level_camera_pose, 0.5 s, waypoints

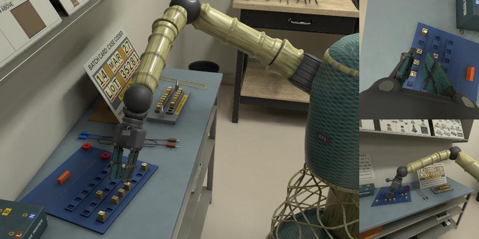R -168 849 1062, -22 85 -48, -91 0 42, 26. Base. Camera 939, 0 52 85, 100 -1 0
R458712515478585452409500542026 B500500500

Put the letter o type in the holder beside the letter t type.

R457717511478585452409500542026
